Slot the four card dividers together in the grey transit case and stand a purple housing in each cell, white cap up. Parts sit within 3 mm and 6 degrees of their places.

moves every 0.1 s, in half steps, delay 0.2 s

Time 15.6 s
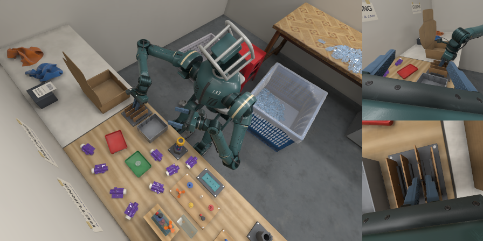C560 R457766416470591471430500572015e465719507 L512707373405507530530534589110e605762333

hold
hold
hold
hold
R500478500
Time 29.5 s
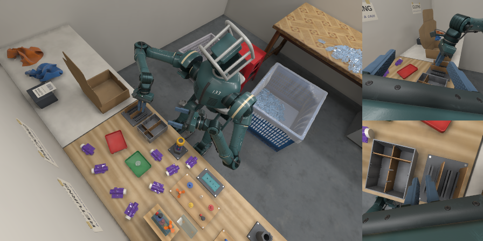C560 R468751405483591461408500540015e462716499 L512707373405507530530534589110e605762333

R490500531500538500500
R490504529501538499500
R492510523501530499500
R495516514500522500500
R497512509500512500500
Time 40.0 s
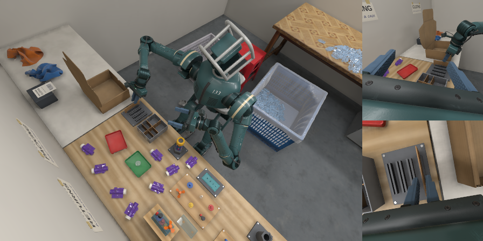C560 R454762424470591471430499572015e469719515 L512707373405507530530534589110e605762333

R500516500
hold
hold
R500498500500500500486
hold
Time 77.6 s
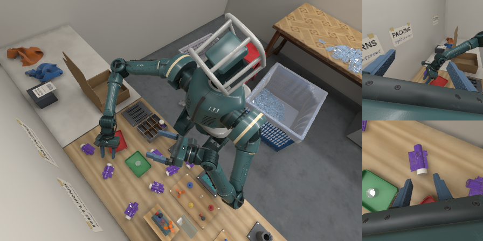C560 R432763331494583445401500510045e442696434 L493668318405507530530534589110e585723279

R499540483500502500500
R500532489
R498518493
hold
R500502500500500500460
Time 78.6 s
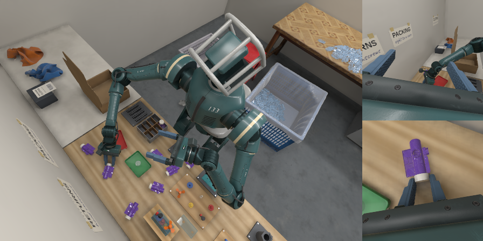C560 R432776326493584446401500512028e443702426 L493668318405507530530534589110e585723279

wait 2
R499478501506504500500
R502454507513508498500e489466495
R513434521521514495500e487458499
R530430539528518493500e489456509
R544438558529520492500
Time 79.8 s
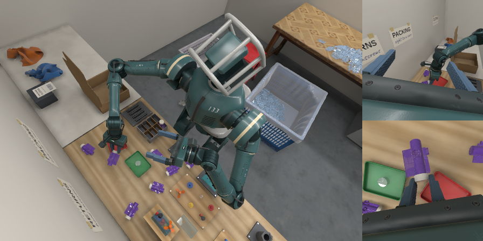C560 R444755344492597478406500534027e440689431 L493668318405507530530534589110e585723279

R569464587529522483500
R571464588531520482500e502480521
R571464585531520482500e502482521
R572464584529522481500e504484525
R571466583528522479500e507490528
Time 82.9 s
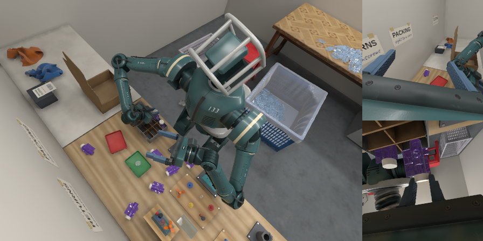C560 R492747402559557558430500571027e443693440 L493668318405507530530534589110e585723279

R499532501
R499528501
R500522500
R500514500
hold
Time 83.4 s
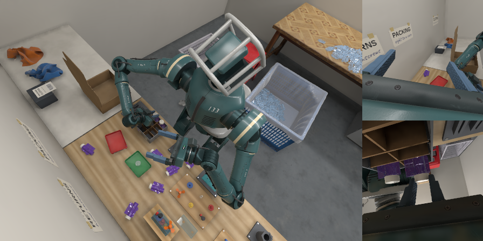C560 R492754402559557558430500571027e443695439 L493668318405507530530534589110e585723279

hold
R500502500500500500518
hold
hold
R500500500
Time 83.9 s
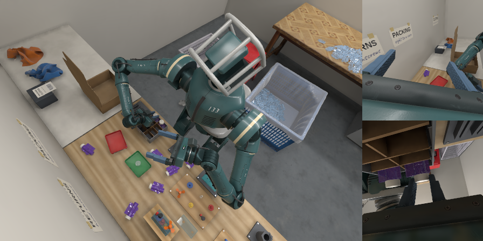C560 R492756402559557558430500571037e443696438 L493668318405507530530534589110e585723279

R497496497499500501500
R490478488495500506500
R481460474488498513500
R477462446482494519500
R475474419478492523524
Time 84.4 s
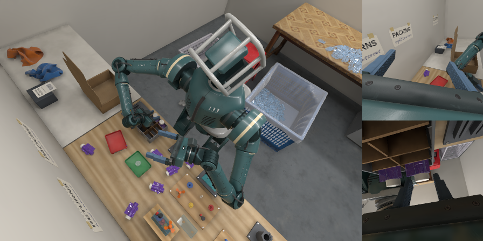C560 R491755401558558557430500571045e443695438 L493668318405507530530534589110e585723279

R475488400474492525500
R478496395474494525500
R479504390473494526500
R479508387471492525500e499490422
R479508387472492524500
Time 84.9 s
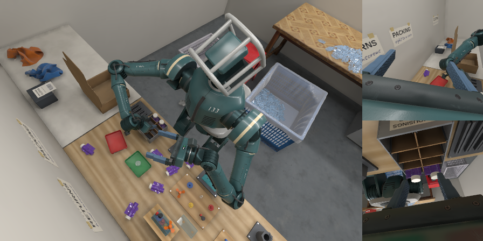C560 R485749380541579546426500567065e441692426 L493668318405507530530534589110e585723279

R479508385471492525500
R479510385470492524500
R479510385470492524500
R479508385470494524500
R481508383468494522500
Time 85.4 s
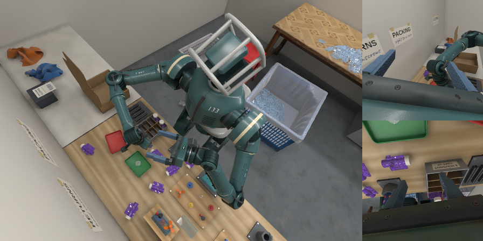C560 R480751347517596523421500561069e443690402 L493668318405507530530534589110e585723279

R481508383468492522500
R481508383468492522500
R481506383468492522500
R481506383467492521500
R479506385468494519500
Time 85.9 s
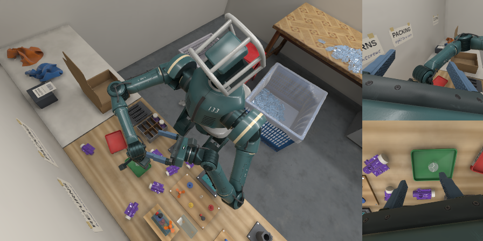C560 R475753316497600496417500555069e449690387 L493668318405507530530534589110e585723279

R479506385468494519500
R481508386467492521500
R482510387467492521500
R482514396467492518500
R484518406468494517500
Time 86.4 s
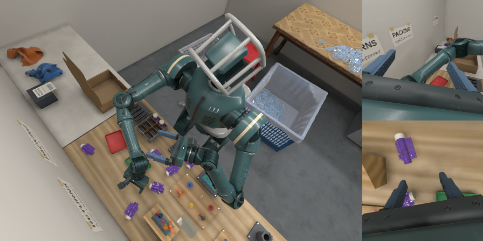C560 R471754289483594470413500550069e456691376 L493668318405507530530534589110e585723279

R486526433472494515500
R492530459481496512500
R494524483489498506500
hold
hold
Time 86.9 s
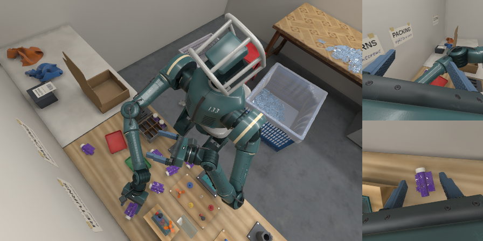C560 R468759268473581448411500545069e465697368 L493668318405507530530534589110e585723279

hold
hold
hold
R500526497
R498550496e517518491
R500560494
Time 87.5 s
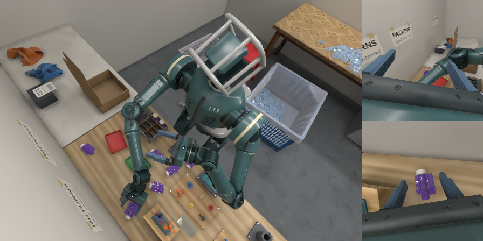C560 R468761267473580446411500545069e466699368 L493668318405507530530534589110e585723279

R498550493499498501500
R498540493
R496532493
R497518494
hold
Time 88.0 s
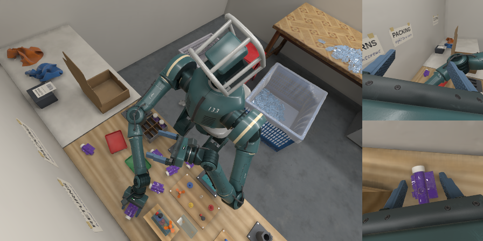C560 R468774265473579445410500544069e471704365 L493668318405507530530534589110e585723279

hold
R500500500500502500460
R499500501500502500460
R500500500500500500460
R500500500500500500460
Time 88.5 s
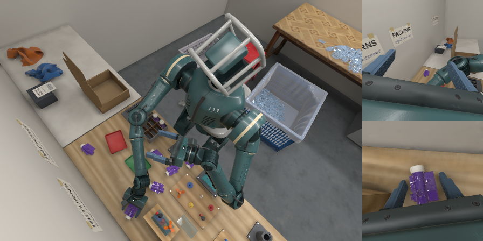C560 R468775265473579445410500544063e472705365 L493668318405507530530534589110e585723279

R500500500500500500460
R500500500500500500490
R500500500500500500490
R500500500500500500490
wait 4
R499480501500496500500
R497462506500492500500
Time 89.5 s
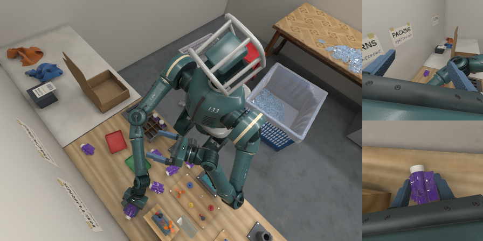C560 R468775265473579445410500544049e472705365 L493668318405507530530534589110e585723279

R492462517500482500500
R490474526500472500500
R486486533500464500500
R486490536500462500500
R487494537500462500500
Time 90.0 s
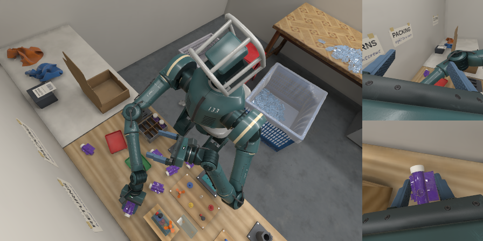C560 R466769268479579442406500533049e464701370 L493668318405507530530534589110e585723279

R488498536501462499500
R487500537501460499500
R486498539500460500500
R486498539499460501500
R487500537500460500500
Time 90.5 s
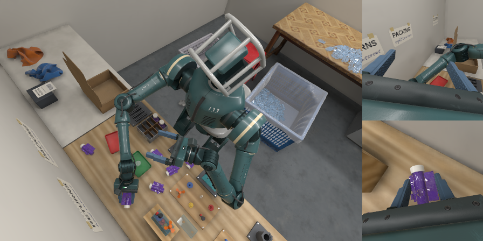C560 R462767279503580439400500495049e452698384 L493668318405507530530534589110e585723279

R487500537500460500500
R486498539500460500500
R484498540500460500500
R487500540500460500500
R487502540500460500500
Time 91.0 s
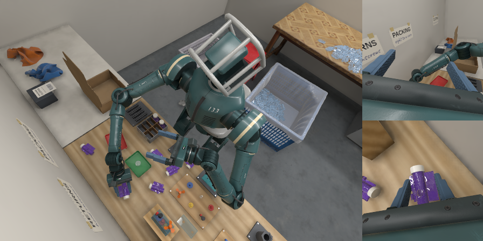C560 R458767289524579444408500461049e449702393 L493668318405507530530534589110e585723279

R487504540500460500500
R484508537499462501500
R486516536500462500500
R492522529500468500500
R496524519500474500500
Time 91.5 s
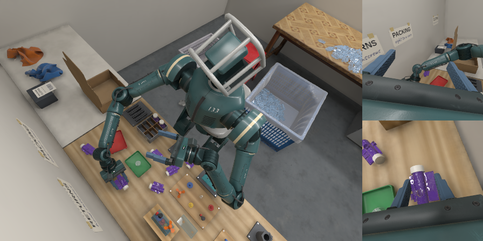C560 R454768299541579455427500432049e450705394 L493668318405507530530534589110e585723279

R498528511500480500500
R499528504500486500500
R499518501
R500506500
hold
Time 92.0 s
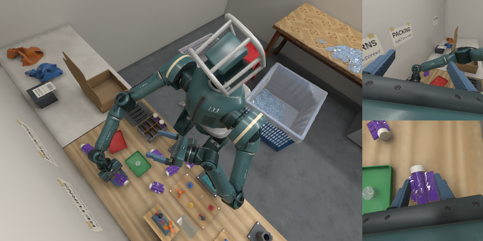C560 R453775303550579464441501419049e454707389 L493668318405507530530534589110e585723279

hold
R499500499500500500519
hold
hold
hold
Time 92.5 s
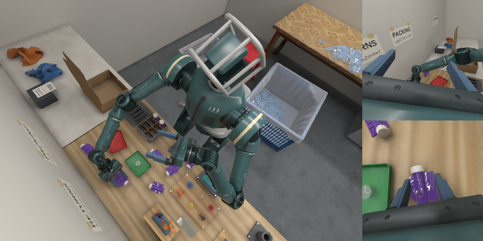C560 R453775303550579464441500419055e454707389 L493668318405507530530534589110e585723279

R499496501500500503500
R496476504506500508500
R492454509510500515500
R496452504518500522500
R504466501522500529476
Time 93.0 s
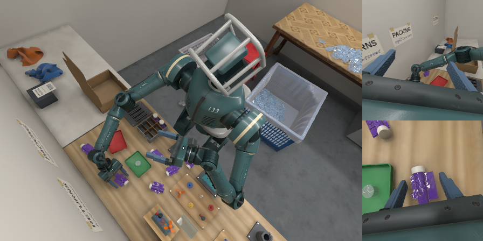C560 R452770304545583467441500419068e451704391 L493668318405507530530534589110e585723279

R513478495524500530500
R515486492525500532500
R517490491525500532500
R518494489525500532500
R517496491524500530500
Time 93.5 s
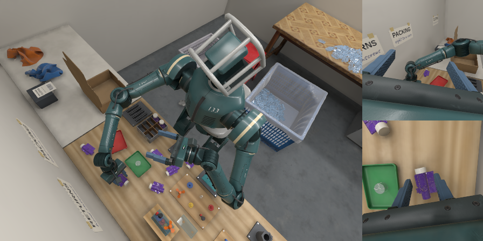C560 R455764303520597486441500419044e451693384 L493668318405507530530534589110e585723279

R518496489524500530500
R518494489524500533500
R518494489524500533500
R518494489524500530500
R518494489522500529500
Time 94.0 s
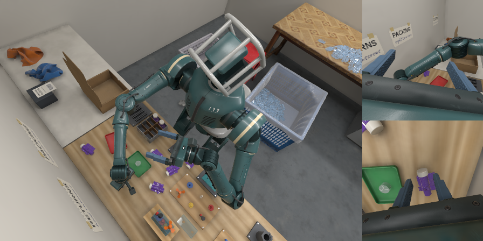C560 R459763300491599507441500419044e461687369 L493668318405507530530534589110e585723279

R515492492518500525500
R511494494515500519500
R506496497509500511500
hold
hold
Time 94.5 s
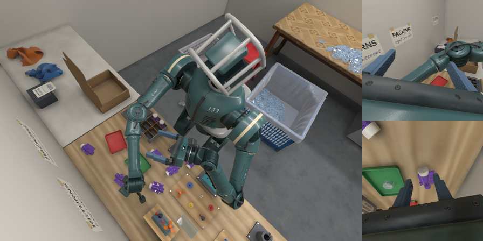C560 R463761298471594521441500419044e474687359 L493668318405507530530534589110e585723279

hold
hold
R492526503
R485552508
R483562509
R488554507
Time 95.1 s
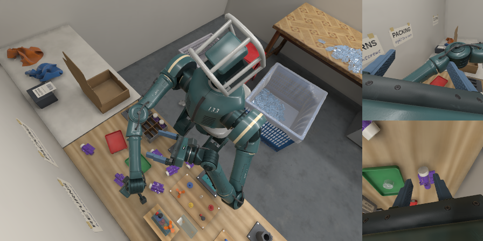C560 R462762298471593521441500419044e474688359 L493668318405507530530534589110e585723279

R492542506
R493532504
R494518503
R499508501
hold
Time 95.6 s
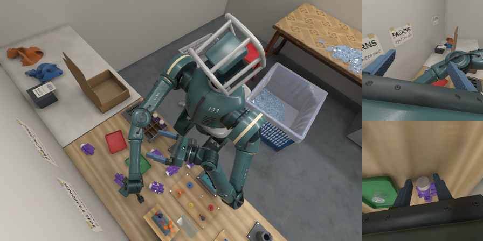C560 R459775300471593521441500419044e476695359 L493668318405507530530534589110e585723279

R500500500500500500460
R500500500500500500460
R500500500500500500462
hold
hold
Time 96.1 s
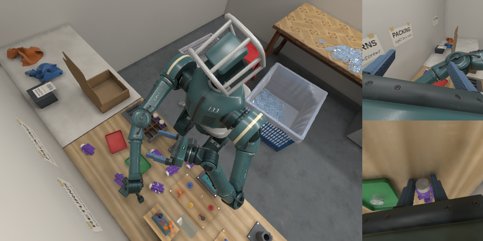C560 R459776300471593521442500419029e476696359 L493668318405507530530534589110e585723279

hold
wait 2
R501478499498494496500
R503452500496488493500
R506436511493482488500e435438538
R515436525489476482500e423438556
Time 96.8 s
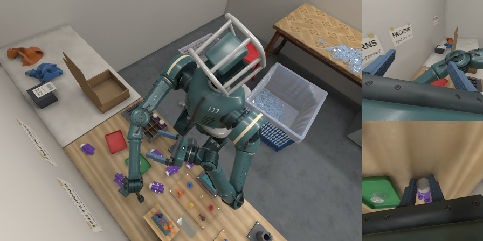C560 R459771300472594518445500416027e472692361 L493668318405507530530534589110e585723279

R520444540489472479500
R526454549489470476500
R529464557491470478500
R530470558492470476500
R530476564493470475500
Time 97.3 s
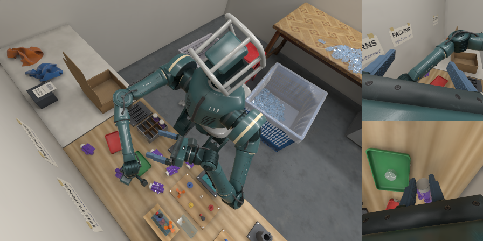C560 R464758310487599504467499406027e453680378 L493668318405507530530534589110e585723279

R530478564495470476500
R532478565498470476500
R533478567498470476500
R531478567499470475500
R532478568501468473500
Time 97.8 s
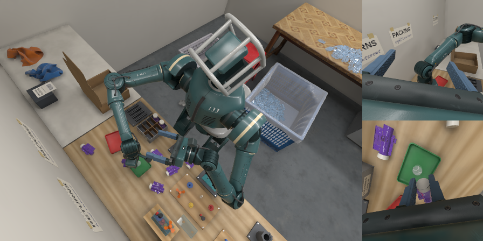C560 R471752326506600499491500400027e445678394 L493668318405507530530534589110e585723279

R532478568502468474500
R532478568503470476500e489498556
R531478570505470477500e492494550
R531476570506470476500
R531476573508470474500
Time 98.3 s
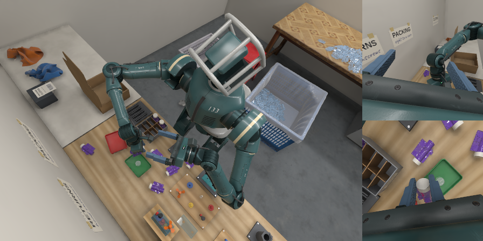C560 R480746346530595506521499402027e440678413 L493668318405507530530534589110e585723279

R531476573509470476500
R529478571509470478500
R529478571512470478500
R526478571512470478500
R525480570512470478500
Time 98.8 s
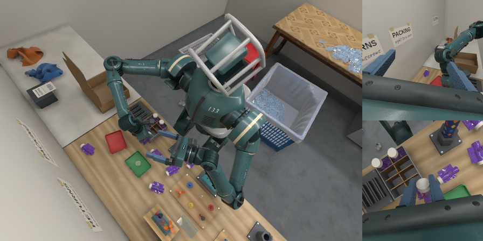C560 R488740365545586523547500412027e439680423 L493668318405507530530534589110e585723279

R525486567513470480500e500500511
R523492560515472481500
R516504545514476485500
R511516529511482488500
R505514513
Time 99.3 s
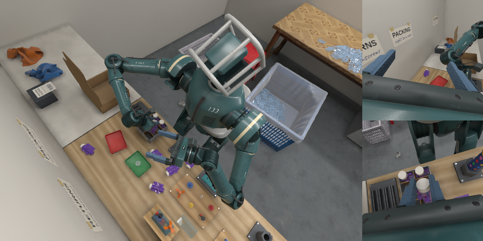C560 R493736380550575543566499425027e439680426 L493668318405507530530534589110e585723279

hold
hold
R500502503507500493500
R503506506515500484500
R504508507522500477500
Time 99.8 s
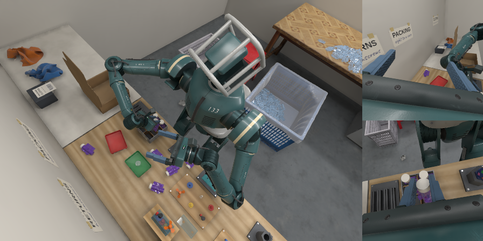C560 R494738383551571549570499429027e439683425 L493668318405507530530534589110e585723279

R506508505523500475500
R506508505525500474500
R504508507523498475500
R504506507519500480500
R504506504514500488500
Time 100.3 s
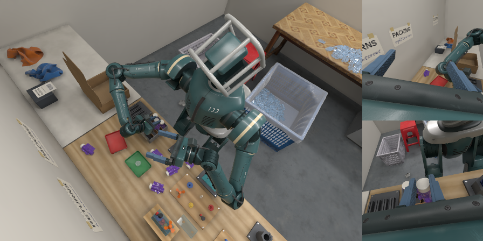C560 R495740384563547561570499428027e440689420 L493668318405507530530534589110e585723279

R501518501508500494500e504510487
R500532500e504510487
R501536499
R501534499
R500532497
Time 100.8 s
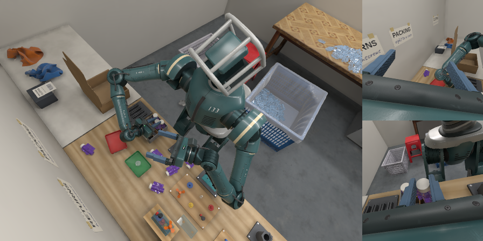C560 R496746385567536565570500429027e441694416 L493668318405507530530534589110e585723279

R500532500
R500532500
R499530501
R500522500
R500514500
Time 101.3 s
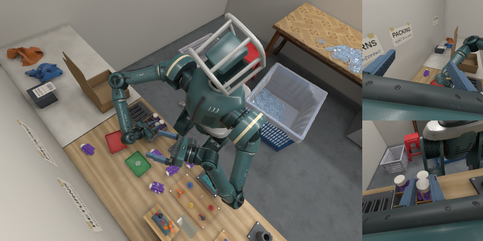C560 R496755385566536565570500429027e443699414 L493668318405507530530534589110e585723279

R500506500
hold
hold
R500502500500500500518
hold
hold
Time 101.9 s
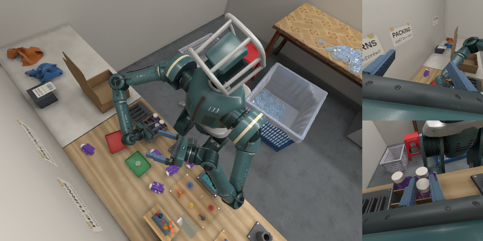C560 R496756385566536565570500429027e443700414 L493668318405507530530534589110e585723279

hold
R494488492497504503500
R485468478495512506500
R480460454492520509500
R481468430490526510500
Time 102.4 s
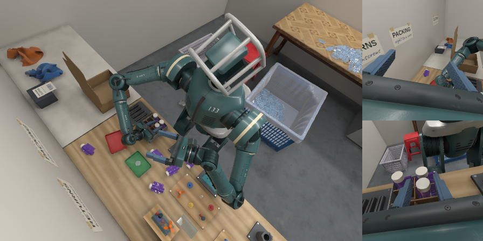C560 R496756385567537565570500428045e443700414 L493668318405507530530534589110e585723279

R486482413491530513500e498482479
R488492404491534516500e499482472
R490500403491534516500
R490504403491534516500
R490508400492534517500
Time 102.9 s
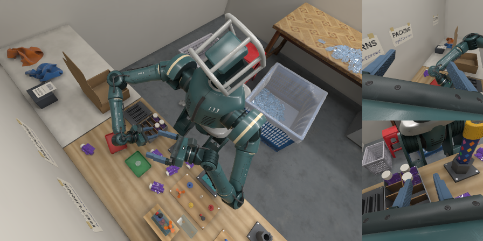C560 R492749366575550544551500414045e442694412 L493668318405507530530534589110e585723279

R490508400495532517500
R491508398495532517500
R490508400496534519500
R490510400496534519500e511486456
R488510401498534520500
